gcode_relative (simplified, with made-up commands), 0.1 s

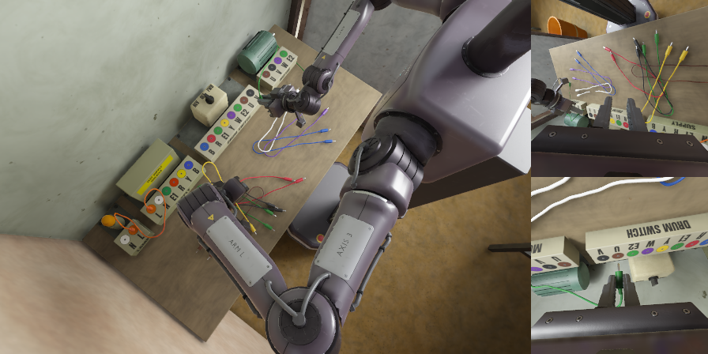R 463 31 961, 75 5 -66, 1 100 8, 11. L 304 364 1103, -4 -50 -87, 19 85 -50, 24. Base. Camera 173 486 1939, 11 -23 -97, -81 -59 5

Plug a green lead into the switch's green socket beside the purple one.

T1 G91 G1 X17.9 Y11.8 Z-8.0 A-1.2 B-3.0 C0.0 S0.0
